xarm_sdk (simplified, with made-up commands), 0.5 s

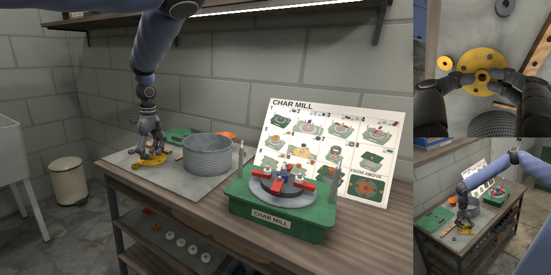R 736 31 35, 1 1 -100, 88 47 1, 22, tips 0 -24 159, 15 21 160, -15 21 160. Base. Camera 351 -758 433, 61 71 -35, 76 -65 1
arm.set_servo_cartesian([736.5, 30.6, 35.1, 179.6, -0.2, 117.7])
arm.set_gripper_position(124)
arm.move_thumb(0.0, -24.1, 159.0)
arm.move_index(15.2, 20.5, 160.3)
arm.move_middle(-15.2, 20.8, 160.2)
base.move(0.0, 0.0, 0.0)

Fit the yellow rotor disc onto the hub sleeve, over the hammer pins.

arm.set_servo_cartesian([735.7, 30.4, 40.2, 179.6, -0.1, 117.7])
arm.set_gripper_position(42)
arm.move_thumb(0.0, -11.8, 152.2)
arm.move_index(15.2, 10.0, 154.8)
arm.move_middle(-15.2, 10.4, 154.8)
